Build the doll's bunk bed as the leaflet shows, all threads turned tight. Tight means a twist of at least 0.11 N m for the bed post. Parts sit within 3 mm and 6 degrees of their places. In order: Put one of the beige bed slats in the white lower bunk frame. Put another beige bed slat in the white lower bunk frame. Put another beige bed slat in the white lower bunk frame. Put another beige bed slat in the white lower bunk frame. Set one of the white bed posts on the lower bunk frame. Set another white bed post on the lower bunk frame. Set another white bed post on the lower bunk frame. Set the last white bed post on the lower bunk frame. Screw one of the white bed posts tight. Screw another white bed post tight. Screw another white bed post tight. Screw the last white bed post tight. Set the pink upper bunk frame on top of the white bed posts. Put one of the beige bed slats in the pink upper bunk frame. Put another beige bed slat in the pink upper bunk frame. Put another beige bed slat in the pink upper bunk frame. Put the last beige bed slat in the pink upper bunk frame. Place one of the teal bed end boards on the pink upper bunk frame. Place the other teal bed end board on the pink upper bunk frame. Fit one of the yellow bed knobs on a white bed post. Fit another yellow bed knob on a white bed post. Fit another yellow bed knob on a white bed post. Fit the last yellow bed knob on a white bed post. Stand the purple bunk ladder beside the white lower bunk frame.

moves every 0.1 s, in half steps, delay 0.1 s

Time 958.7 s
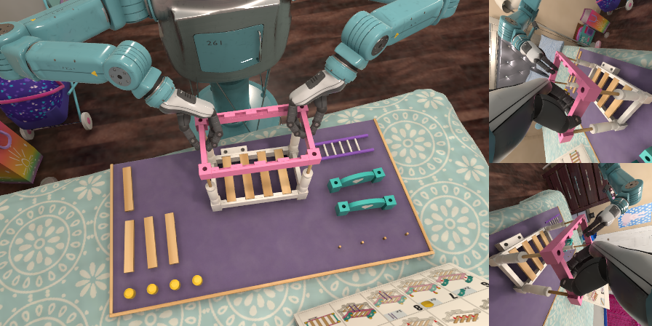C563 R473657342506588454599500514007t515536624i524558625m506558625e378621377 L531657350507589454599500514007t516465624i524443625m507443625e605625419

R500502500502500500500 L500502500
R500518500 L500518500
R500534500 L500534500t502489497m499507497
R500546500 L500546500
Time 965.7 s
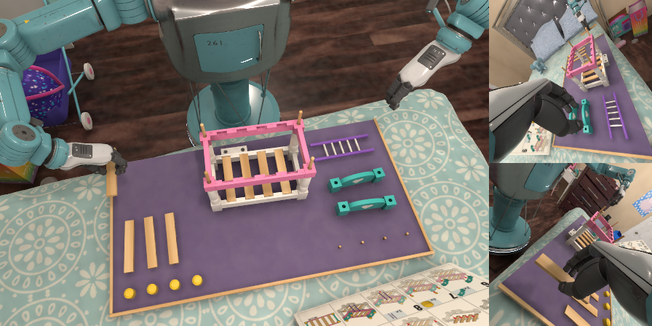C563 R411677339500600500598500521020t515529624i524563626m507563625e360632394 L584654369500600500576500565025t516473624i524433625m506433626e616630449

R511382502
R527402501
R562440503500502502500e522470478
R596474504
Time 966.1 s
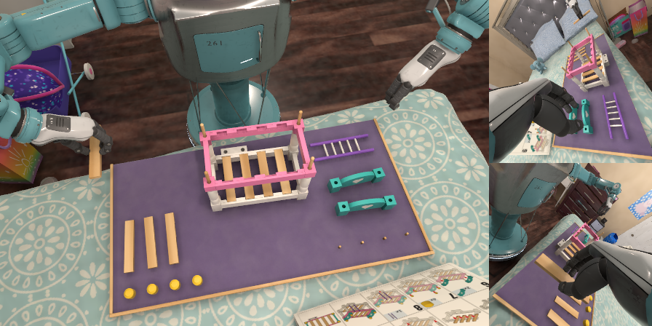C563 R415653339500600500598500521020t515529624i524563626m507563625e363626390 L584654369500600500576500565025t516473624i524433625m506433626e616629449

R621492506500504500500
R631500506
R634500507500504498500e552482454
R636500507500504498500e561476454
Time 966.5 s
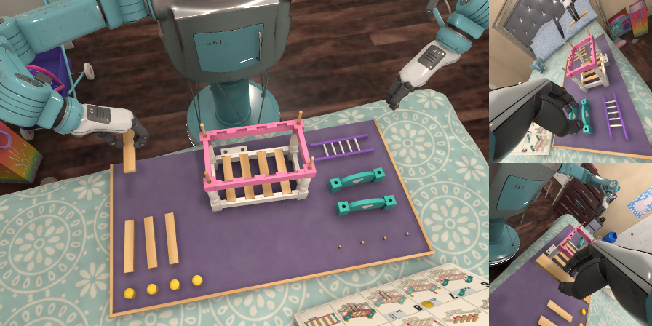C563 R441651340499600500598501519020t515529624i524563626m507563625e373622380 L584654369500600500576500565025t516473624i524433625m506433626e616629449

R636500507500504498500e570478452
R633502505500504498500e577478455
R625508507500506498500
R613516505
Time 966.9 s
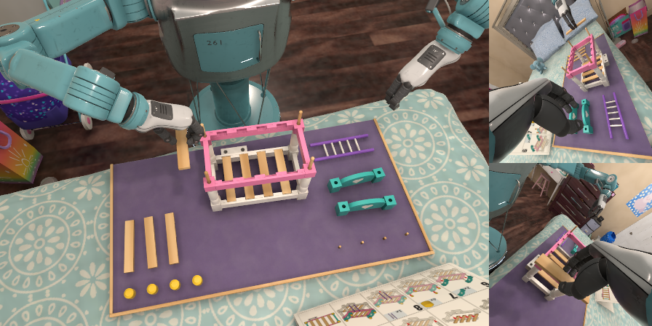C563 R469651342499600500599501516020t515529624i524563626m507563625e389617371 L584654369500600500576500565025t516473624i524433625m506433626e616629449

R578544504
R541572500500502498500e518524486
R512574500
R502558500
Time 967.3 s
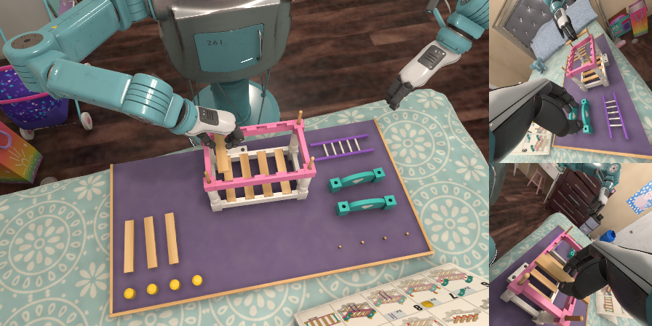C563 R483662343499600501599501514020t515529624i524563626m507563625e396621367 L584654369500600500576500565025t516473624i524433625m506433626e616630449

R500532500
hold
hold
hold
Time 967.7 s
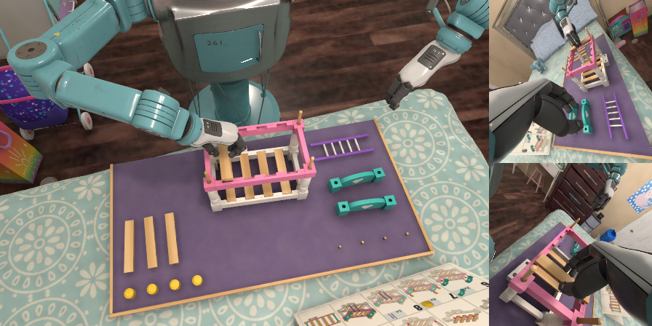C563 R483668343500600500599500514020t515529624i524563626m507563625e396623366 L584654369500600500576500565025t516473624i524433625m506433626e616629449

R500500498502500500500
R501502496506500499500
R502504498
R502506500
R500506500
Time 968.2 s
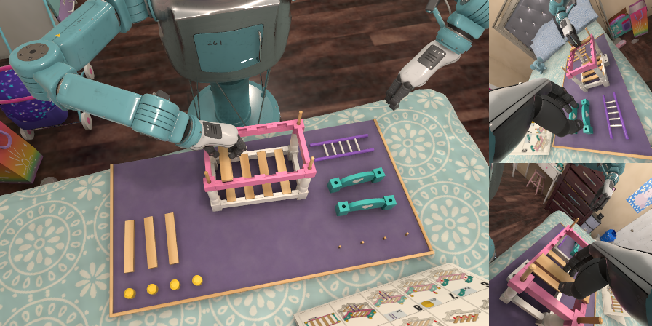C563 R484668342500600503599499514020t515529624i524563626m507563625e396624366 L584654369500600500576500565025t516473624i524433625m506433626e616630449

R500508500
hold
hold
hold
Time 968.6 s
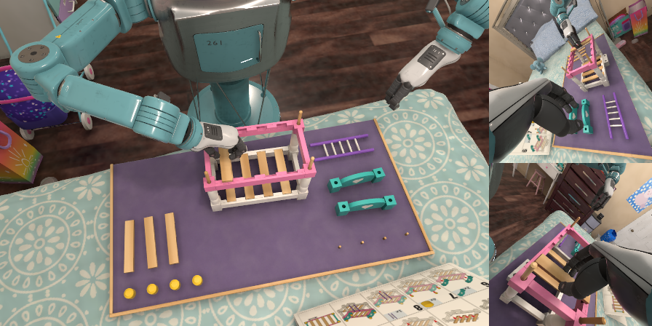C563 R484670342500600503599499514019t515529624i524563626m507563625e396625366 L584654369500600500576500565025t516473624i524433625m506433626e616630449

hold
R500500502
hold
R500502500
hold
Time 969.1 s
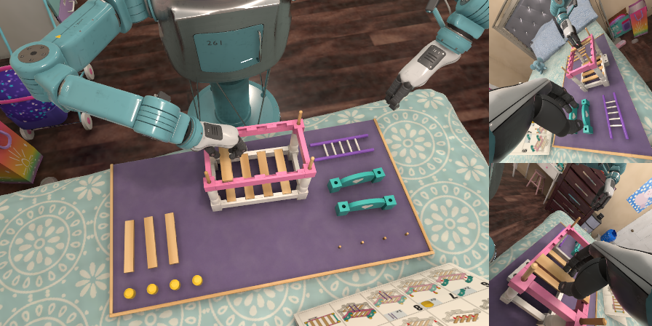C563 R484670342500600503599499514020t515529624i524563626m507563625e396625366 L584654369500600500576500565025t516473624i524433625m506433626e616629449

R500502500
hold
hold
R500504500
R500508500
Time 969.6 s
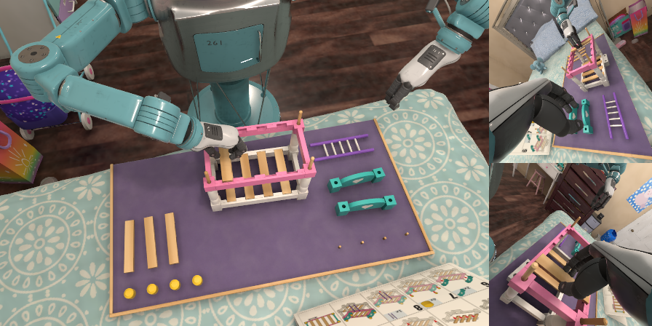C563 R484670342500600503599499514020t515529624i524563626m507563625e396625366 L584654369500600500576500565025t516473624i524433625m506433626e616629449

hold
R500504500t500508498i500496499m499497499
Rt500503500i500499500m500499500
Rt500499500i500501500m500501500
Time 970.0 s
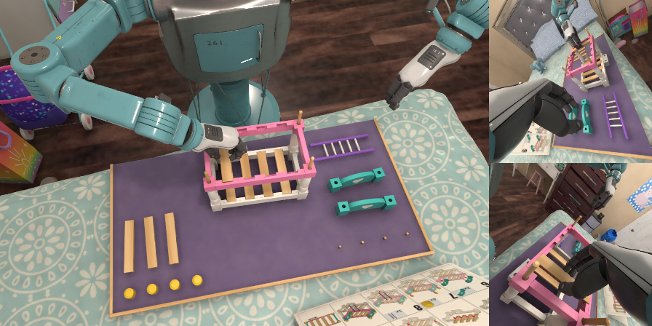C563 R484671343500600503599499514020t515529624i524563626m506564625e396625366 L584654369500600500576500565025t516473624i524433625m506433626e616630449

Rt500499500i500501500
Rt500498500i500502500m500502500
Rt500498500i500503500m500503500
Rt500495500i500506500m500505500
Rt500497500
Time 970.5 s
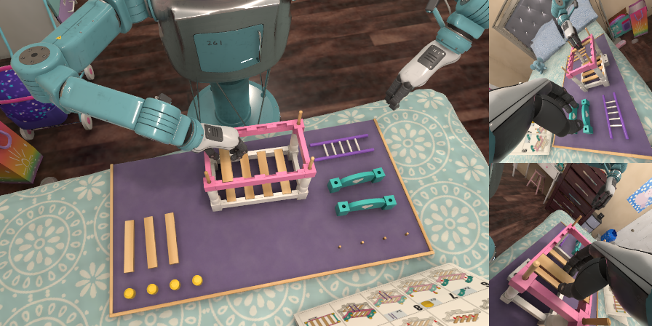C563 R484671342500600503599499514027t515525624i524567626m507567625e396625366 L584654369500600500576500565025t516473624i524433625m506433626e616630449

Rm500503500
R498496500m500502500
R498474498t500499500
R495448495e503474504
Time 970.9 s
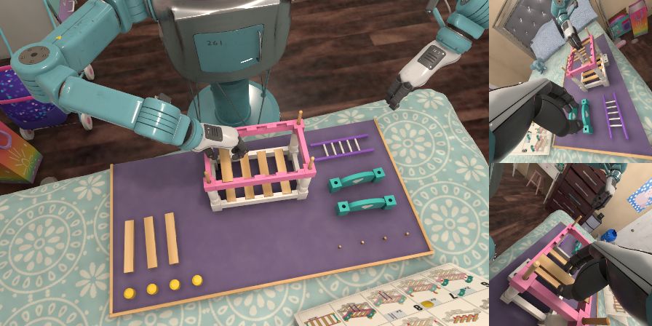C563 R483669342500600503599499514033t515523624i524571626m507571625e396625366 L584654369500600500576500565025t516473624i524433625m506433626e616630449

R476426478500498500500e501466506
R453418458e494470509
R436440443498496500500
R427472434
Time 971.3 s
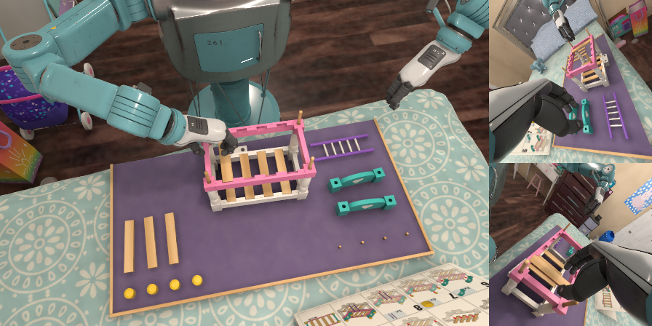C563 R475654335501600502599499515033t515523624i524571626m507571625e395619368 L584654369500600500576500565025t516473624i524433625m506433626e616629449

R416492422498496502500
R408502413498496500500
R404518412498496500500e515508491
R409540415496496501500
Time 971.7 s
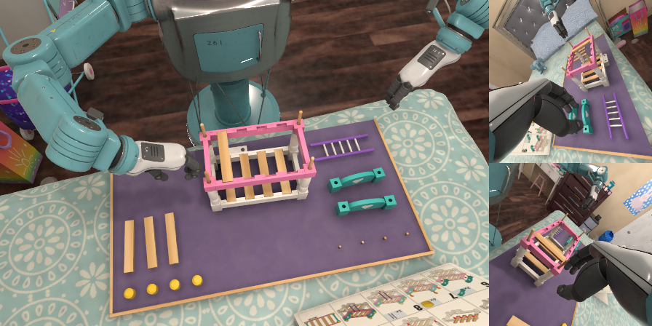C563 R456655317501600502598499518033t515522624i524571626m507571625e395622367 L584654369500600500576500565025t516473624i524433625m506433626e616629449

R433574437496496503500
R460610463
R482630481
R493634493e492558500
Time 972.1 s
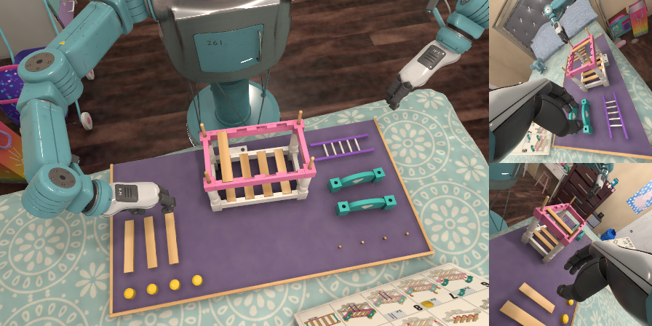C563 R445675308500600500598500520033t515522624i524571626m507571625e398632364 L584654369500600500576500565025t516473624i524433625m506433626e616629449

R500634498e496556503
R500626500e504558499
R500602500e508548500
R500568500
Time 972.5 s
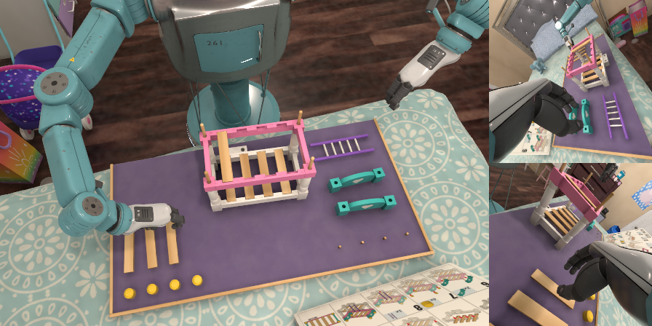C563 R445701307500600500598500520033t515522624i524571626m507571625e398644364 L584654369500600500576500565025t516473624i524433625m506433626e616630449

R500534502
hold
hold
hold
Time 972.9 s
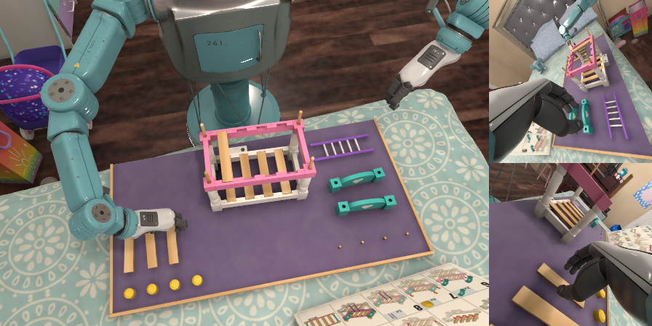C563 R445706308500600500598500520033t515522624i524571626m507571625e399646364 L584654369500600500576500565025t516473624i524433625m506433626e616630449

R500514498
R500530498t500503500i500495499m500497500
R502536500t500505500i500493499m500495500
R500532500t500505500m500495500
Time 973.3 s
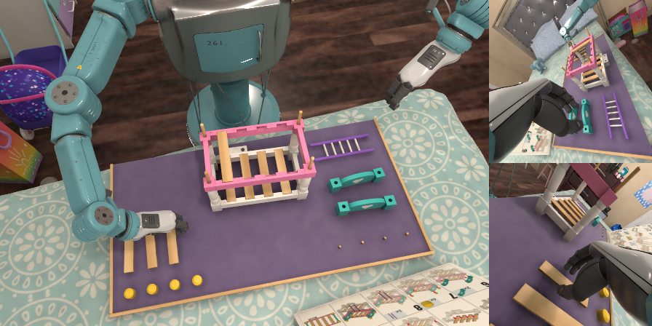C563 R445711307500600500598500520028t515525624i524567625m507569625e401649364 L584654369500600500576500565025t516473624i524433625m506433626e616630449

R500520500t500505500m500495500
Rt500501500i500501500m500499500
Rt500505499i500498500m500498499
Rt501508498i499496499m500497498
Rt501509497
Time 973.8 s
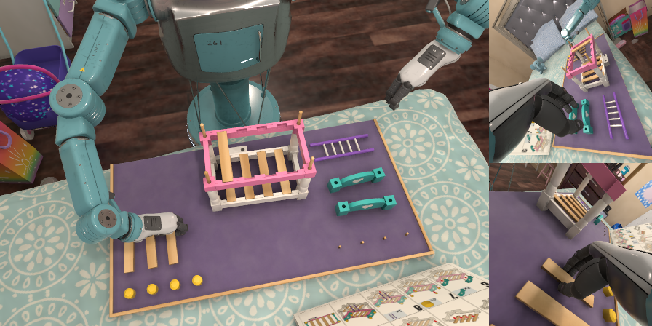C563 R445713307500600500598500520021t515528624i524564625m507565625e401650364 L584654369500600500576500565025t516473624i524433625m506433626e616630449

Rt501510498i499495499m499495499
Rt501510498i499495499
hold
Rt501511497m500495498
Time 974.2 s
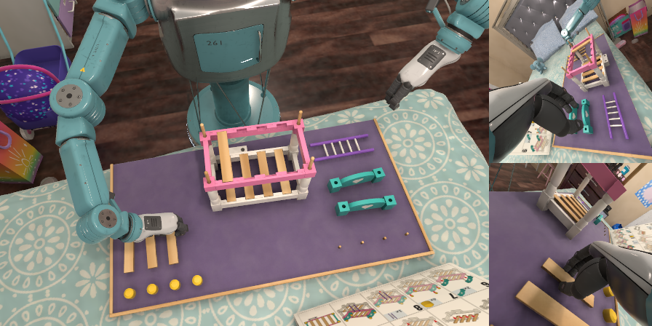C563 R445713308500600500598500520020t515529624i523564625m506564625e401650364 L584654369500600500576500565025t516473624i524433625m506433626e616630449

Ri500494498
hold
R500500500
R500496500
R500492498
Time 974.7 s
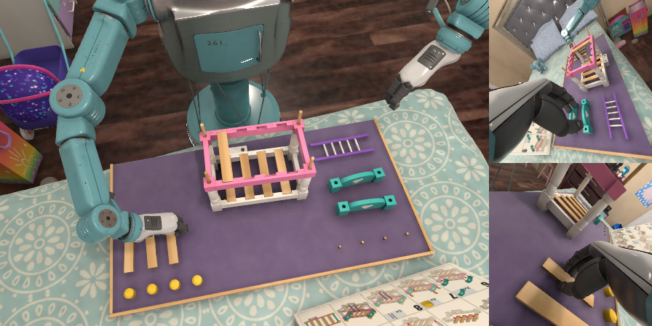C563 R445713308500600500598500520019t515529624i524563625m506564625e401650364 L584654369500600500576500565025t516473624i524433625m506433626e616630449

R500484498
R500468500
R500448500
R500418500e482456501
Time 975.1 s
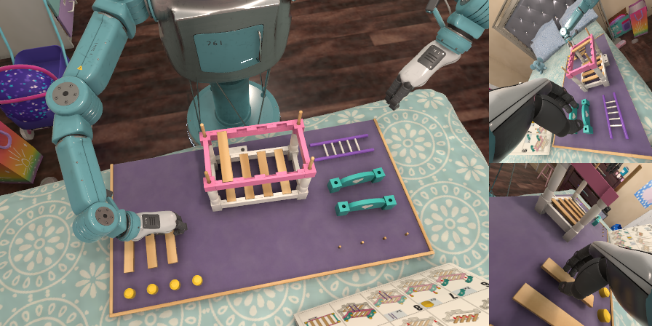C563 R445706307500600500598500520019t515529624i524563625m506564625e399647364 L584654369500600500576500565025t516473624i524433625m506433626e616630449

R500394500e484444501
R500378500e490438502
R500372500e498440502
R500370502e506440501
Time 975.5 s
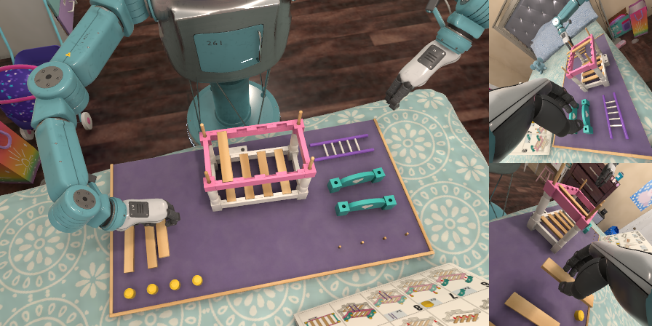C563 R445681307500600500598500520019t515529624i524563625m506564625e397634365 L584654369500600500576500565025t516473624i524433625m506433626e616630449

R505372505e513440502
R524382518e509444506
R543396535e502450510
R563430551500502500500e488466512
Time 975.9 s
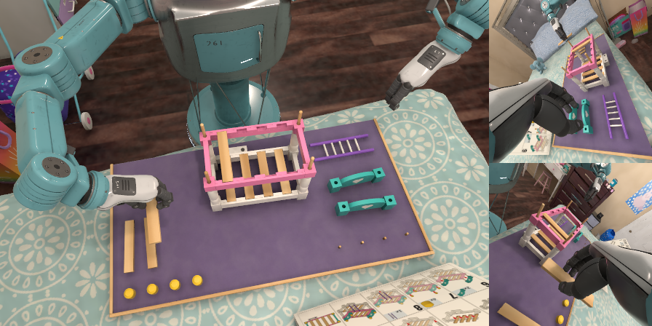C563 R450656311500600500598500520019t515529624i524563625m506564625e399622365 L584654369500600500576500565025t516473624i524433625m506433626e616630449

R577464563500504500500e482484512
R586488569e487488508
R593496574502504498500e495492505
R598500579e506490501
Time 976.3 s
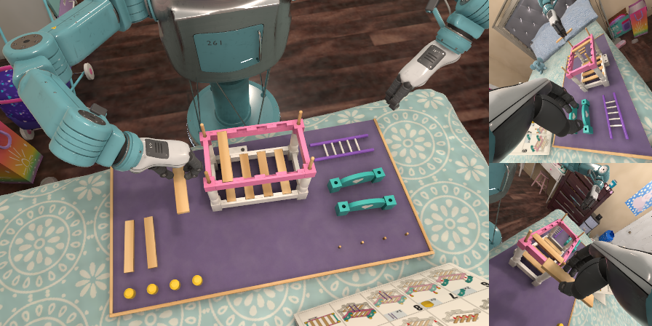C563 R468651326499600499599501517019t515529624i524563625m506564625e396618367 L584654369500600500576500565025t516473624i524433625m506433626e616630449

R601504583502504498500e518488497
R601512581e528486495
R594524576500502498500
R572550560500502498500
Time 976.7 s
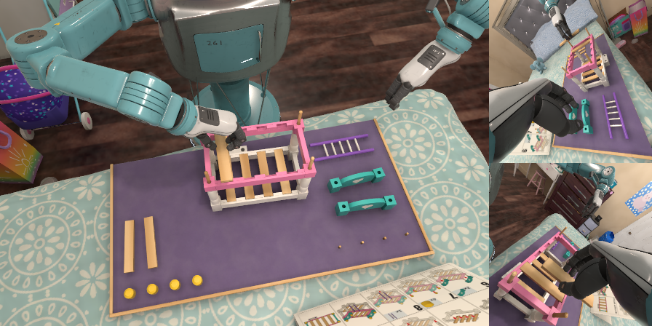C563 R489653342500600500599500515019t515529624i524563625m506564625e402616366 L584654369500600500576500565025t516473624i524433625m506433626e616630449

R548572540
R524570518
R509550506e501516496
R500526502
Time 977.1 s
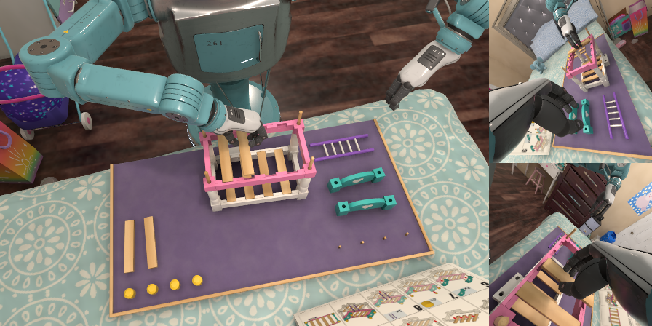C563 R495667348500600500599500514019t515529624i524563625m506564625e404620364 L584654369500600500576500565025t516473624i524433625m506433626e616630449

hold
R500502498
hold
R500500500500502500500
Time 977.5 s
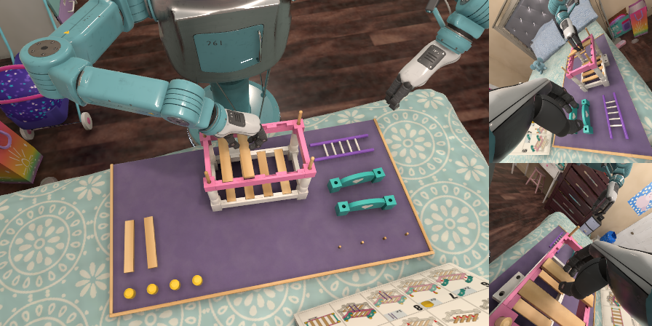C563 R495668348500600500599500514019t515529624i524563625m506564625e404620364 L584654369500600500576500565025t516473624i524433625m506433626e616630449

R500500500
R502502500498504502500
R502506500
R502506500
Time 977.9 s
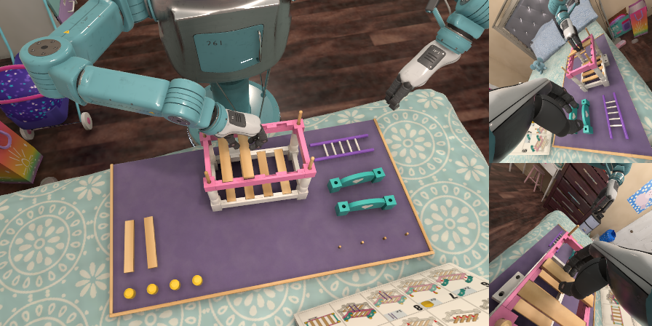C563 R496668348499600499599501512019t515529624i524563625m506564625e404620364 L584654369500600500576500565025t516473624i524433625m506433626e616630449

R500508498
R500508500
hold
hold
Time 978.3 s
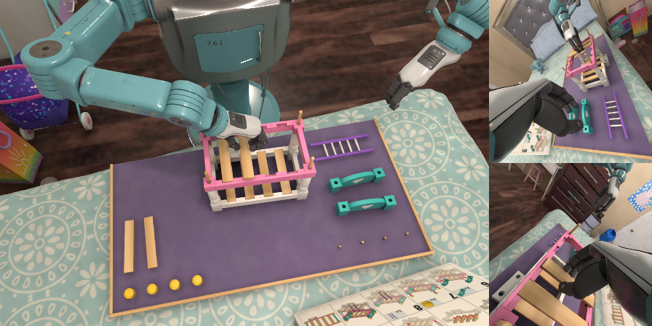C563 R496670348499600499599501512019t515529624i524563625m506564625e404620364 L584654369500600500576500565025t516473624i524433625m506433626e616630449

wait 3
R498502500
hold
R500502502
Rt500510498m500496499
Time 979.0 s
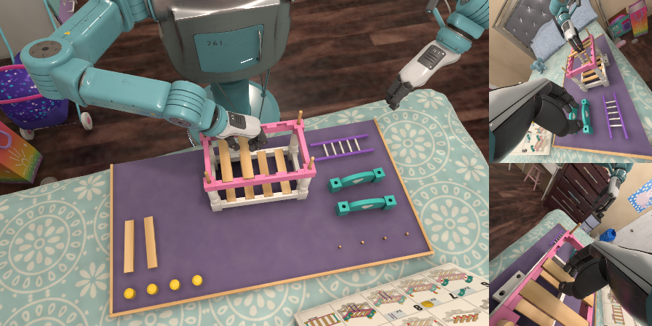C563 R495670348499600499599501512019t515529624i524563625m506564625e404621364 L584654369500600500576500565025t516473624i524433625m506433626e616630449

hold
hold
R500504498
R500506498
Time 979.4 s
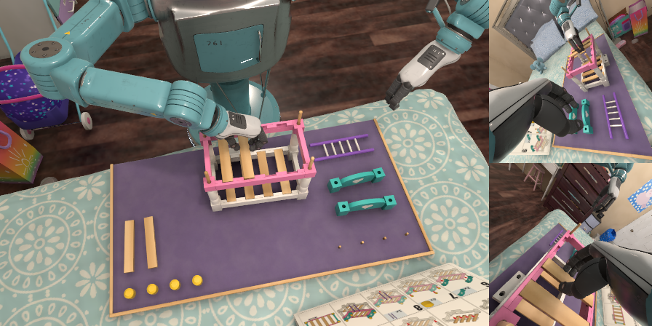C563 R496670348499600499599501512020t515529624i524563625m507564625e404621364 L584654369500600500576500565025t516473624i524433625m506433626e616630449

R500506500
R500504500t500508498i499496499m500497499
Rt500503500i500499500m500499500
Rt500499500i500501500m500501500
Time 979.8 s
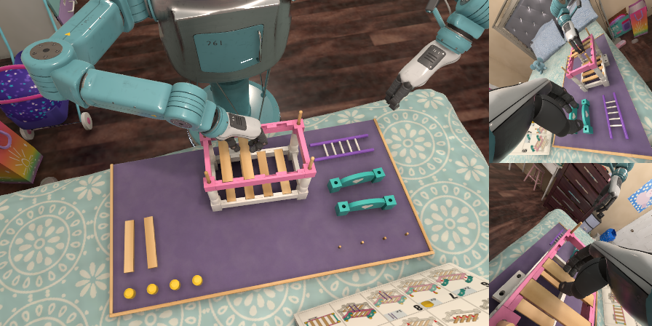C563 R496671348499600499599501512020t515529624i524563625m507564625e404621364 L584654369500600500576500565025t516473624i524433625m506433626e616630449

Rt500499500i500501500m500501500
Rt500498500i500502500m500502500
Rt500498500i500502500m500503500
Rt500496500i500504500m500505500
Ri500504500
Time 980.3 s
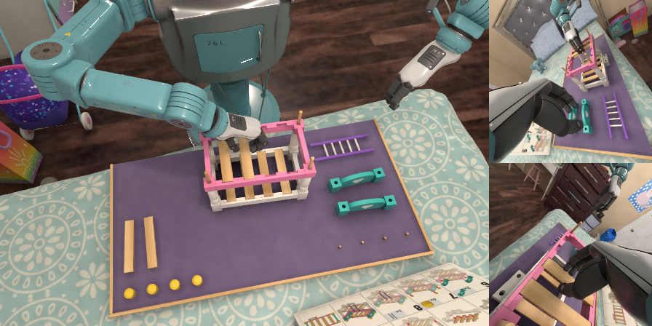C563 R496671348499600499599501512027t514525625i524567625m507568625e404621364 L584654369500600500576500565025t516473624i524433625m506433626e616630449

hold
R500496500i500502500
R498476500t501499500i500502500m500501500
R493452497
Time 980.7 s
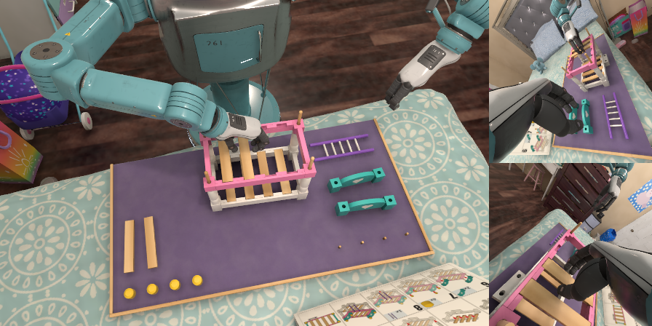C563 R495669348499600499599501512032t515523625i524570625m507570625e404621364 L584654369500600500576500565025t516473624i524433625m506433626e616630449

R477428484500498500500
R454418470e478470514
R431438458500496500500e466484515
R413468447e456502514
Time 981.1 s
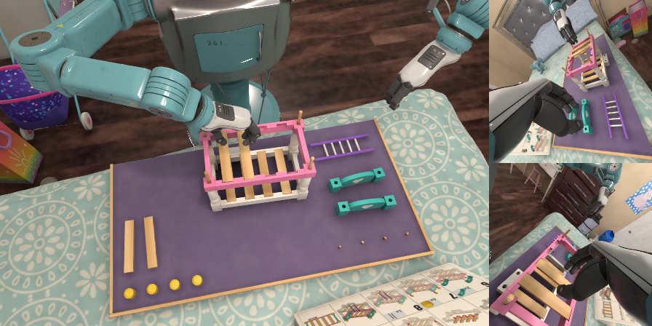C563 R486654342500600499599501514033t515523625i524571625m507571625e399616367 L584654370500600500576500565025t516473624i524433625m506433626e616630449

R398490436502496500500e456514512
R392496433502496500500
R389502431500496502500
R387502430500496502500
